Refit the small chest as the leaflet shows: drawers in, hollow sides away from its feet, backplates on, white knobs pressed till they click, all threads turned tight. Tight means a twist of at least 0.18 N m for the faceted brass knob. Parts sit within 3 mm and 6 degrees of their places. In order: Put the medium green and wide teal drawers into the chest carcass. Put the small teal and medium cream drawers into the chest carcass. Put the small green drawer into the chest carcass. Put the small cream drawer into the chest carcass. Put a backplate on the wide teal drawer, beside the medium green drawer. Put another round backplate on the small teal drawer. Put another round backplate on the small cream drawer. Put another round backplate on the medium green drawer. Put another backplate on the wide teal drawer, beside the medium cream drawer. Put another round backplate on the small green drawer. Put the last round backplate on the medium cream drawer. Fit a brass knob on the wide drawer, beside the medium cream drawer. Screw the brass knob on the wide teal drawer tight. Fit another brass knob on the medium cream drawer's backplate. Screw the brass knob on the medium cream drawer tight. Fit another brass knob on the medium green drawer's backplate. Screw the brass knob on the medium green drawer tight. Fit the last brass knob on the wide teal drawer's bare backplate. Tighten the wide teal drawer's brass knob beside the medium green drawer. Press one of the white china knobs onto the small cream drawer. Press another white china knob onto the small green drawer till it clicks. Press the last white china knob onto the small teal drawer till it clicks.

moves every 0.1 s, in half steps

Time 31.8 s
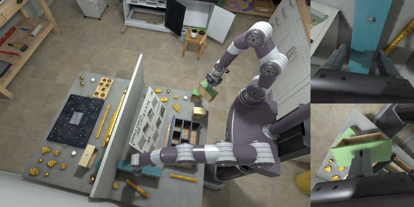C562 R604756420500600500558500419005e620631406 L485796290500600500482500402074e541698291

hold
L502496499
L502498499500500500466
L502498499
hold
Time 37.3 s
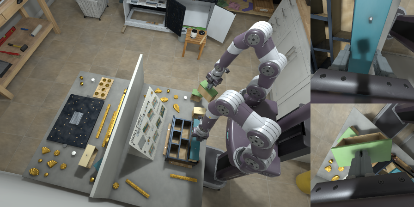C562 R605756420500600500558500419005e620631407 L577784336500600500598500479056e581658332

L501562497501500502500
L501544496
L501522497
L503506497
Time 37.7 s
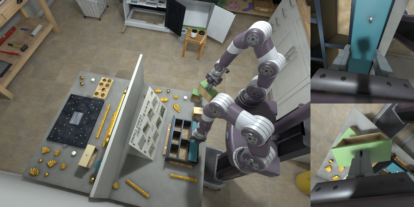C562 R604756420500600500559500419005e619631407 L577794336499600500598501479056e579667335

hold
hold
hold
L501500497500500500512
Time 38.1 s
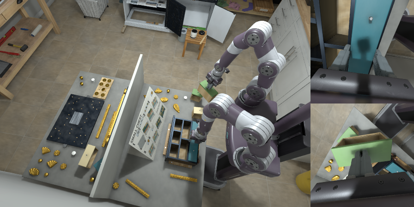C562 R604756420500600500558500419005e619631407 L577795336499600500598501479056e579668335

hold
hold
hold
R502498499500488500500 L499488492
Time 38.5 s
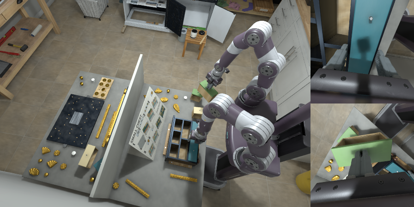C562 R604756420500600500558500419005e619631407 L577795336499600500598501479068e578668335

R501498504500468500500 L496470480
R502498506500466500500 L489458459500502500500
R503498501502482499500 L481458433500504500500
L473464414500508500500
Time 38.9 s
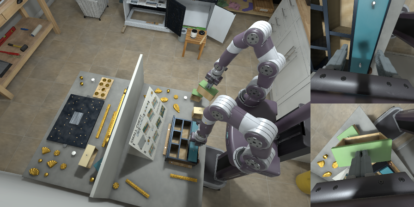C562 R604756421500600499572500431005e619632407 L574788328499600501597501478068e576661327

L465474404498512501500
L461482403498518501500
L457488405498524501500
L452494408498532501500
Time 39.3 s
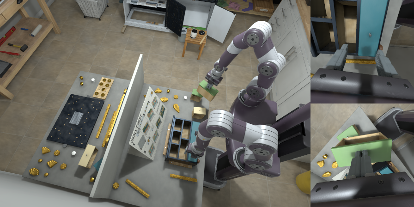C562 R604756421500600500572500431005e619632407 L566783308499600501594501466068e568656308

L445500413497540499500
L441502414497544499500e464504421
Re504502501 L439504415498544501500e464506426
R502498499500498500500 L441502420501538502500
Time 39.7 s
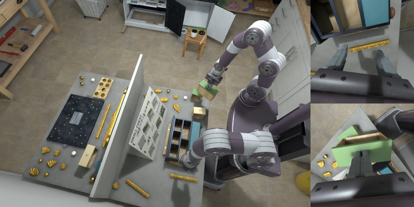C562 R604756421500600500572500431005e619632408 L554783290500600500580500440068e561657291

L451498427500528500500
L464494446500516500500
L483496474
L496498493
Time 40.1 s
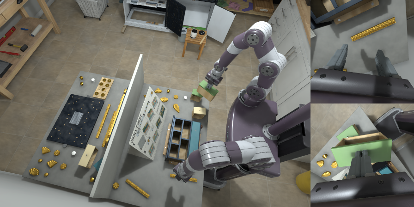C562 R604756421500600500573500432005e620632407 L547783279501600500571500430068e559657282

hold
hold
hold
B499499501
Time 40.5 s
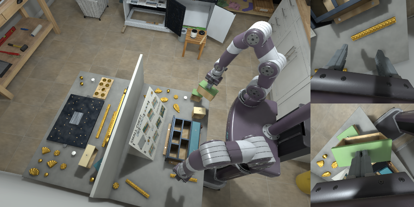C562 R604756421500600500573500432005e620632407 L546783279500600500571500430068e559657281

B493494508
B482484521
B472474532
R516498506499500502500 L514492506499500502500 B469471535
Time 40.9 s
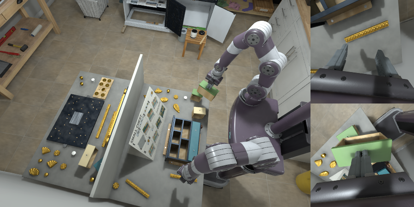C562 R606756421501600500576499436005e624632409 L556784277501600500575499433068e569657280

B474476529
B485487517
hold
hold
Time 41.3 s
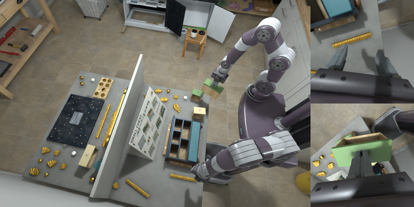C562 R614756425499600499580500440005e628632412 L571782278499600499578500438068e581657281

hold
hold
hold
hold
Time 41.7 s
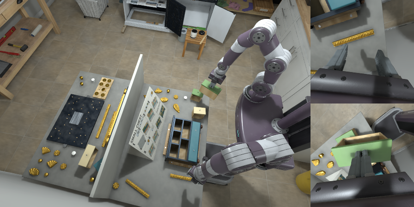C562 R611756423500600500580500440005e628632412 L568784276500600500578500438068e581657280

L504496501
hold
hold
hold
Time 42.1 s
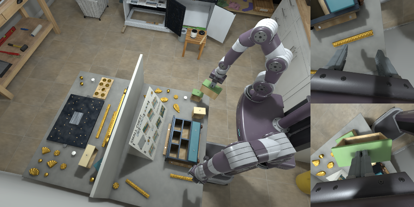C562 R611756424500600499580500440005e628632412 L569783277500600500578500438068e581657281

R492486471500492500500
R482476442500484500500
R469480419500474500500
R460490404498468500500
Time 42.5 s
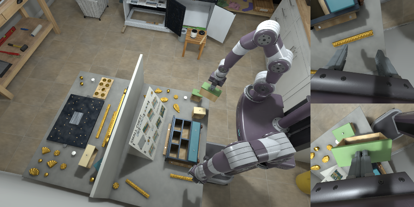C562 R607753414501600500586500449005e627629404 L569783277500600499578500438068e581657281

R454496397498462502500
R454498397498458502500
R453498399498454500500
R453498399496452501500
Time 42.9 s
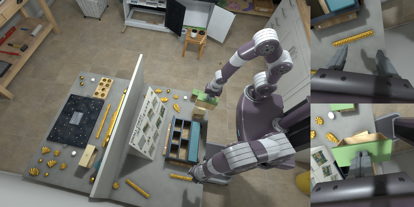C562 R597753394500600501597500475005e622630391 L569783277500600500578500438068e581657281

R451498400496450501500
R451498400498446500500
R451498402498444500500
R449498402498444500500
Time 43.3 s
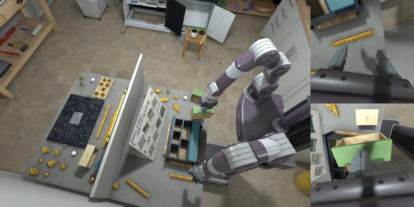C562 R587753373501600501599499513005e617633379 L569783277500600500578500438068e581657281

R450500404498442500500
R450502404498438502500
R450506404498436502500
R450510404498436500500
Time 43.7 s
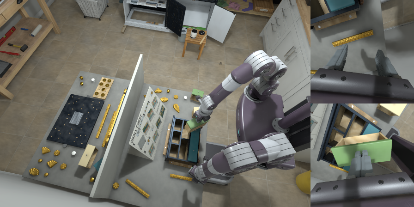C562 R576754353500600501584499554005e612639368 L569783276500600500578500438068e581657281

R448514406498436500500
R448518406498434502500
R451526408498434502500
R454534414498434500500
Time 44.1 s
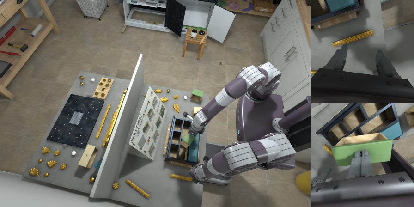C562 R565759334501600501551499586005e605649357 L569783276500600500578500438068e581657281

R461540430498444500500
R473540448498458502500
R486526472496476503500
R496508491
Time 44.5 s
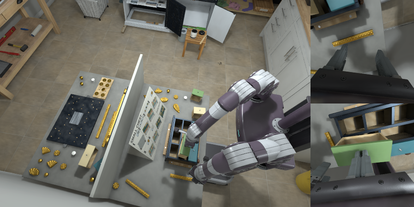C562 R559766323501600501523499597005e601661350 L569783276500600500578500438068e581657281

hold
hold
hold
hold
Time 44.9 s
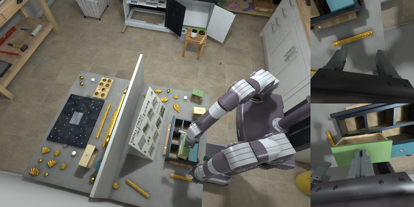C562 R558767322500600500522500598005e601661350 L569783277500600500578500438068e581657281

hold
R503496504
hold
hold
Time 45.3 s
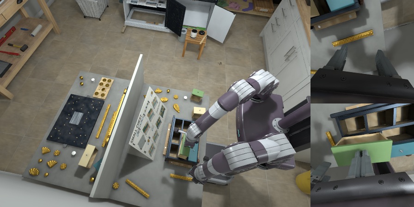C562 R558766322500600500522500598005e601661350 L569783276500600500578500438068e581657281

hold
hold
R510508500501492504500
R518518498502486510500
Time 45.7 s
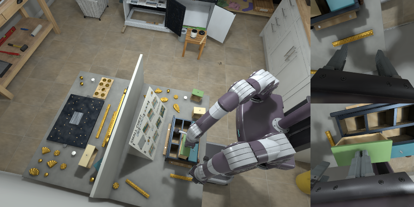C562 R559768322498600500518500598005e601661350 L569783276500600500578500438068e581657281

R520518500501488514500
R516514501500496512500
R513510503499500506500
R509510506
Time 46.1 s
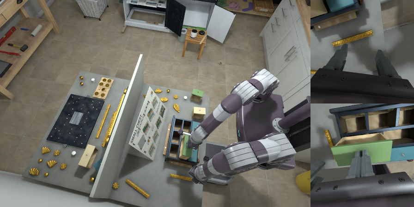C562 R562771322491600500515501599005e603660348 L569783276500600500578500438068e581657281

R501512506501500496500
R495514503502500489500
R488514500501500485500
R487512498499500486500
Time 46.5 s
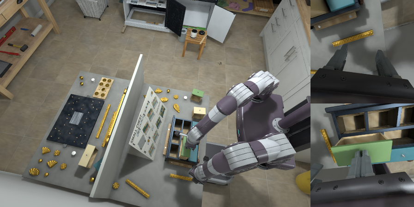C562 R560775322500600501515499599005e600665348 L569783276500600500578500438068e581657281

R494506499500500490500
hold
hold
hold
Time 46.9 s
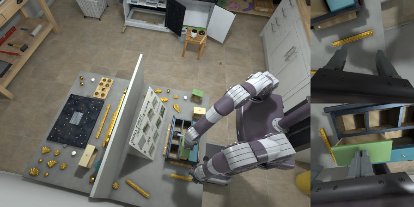C562 R559775322503600501515498599005e598667348 L569783276500600500578500438068e581657281

hold
hold
R503498504
hold
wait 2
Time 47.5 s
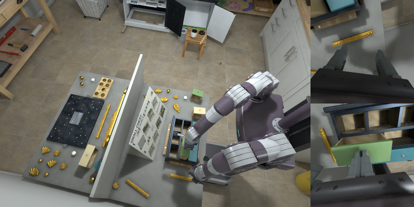C562 R559775322503600501515498599005e598667348 L569783276500600500578500438068e581657281

R502526502
R502554502498500500500
R502570502
R502564502
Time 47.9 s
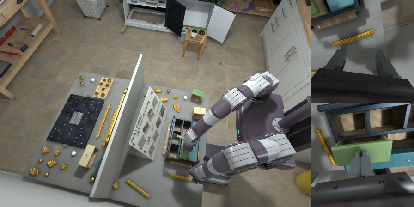C562 R559784322503600501515499599005e596674347 L569783276500600500578500438068e581657281

R502550502
R502532502
R503514504
hold
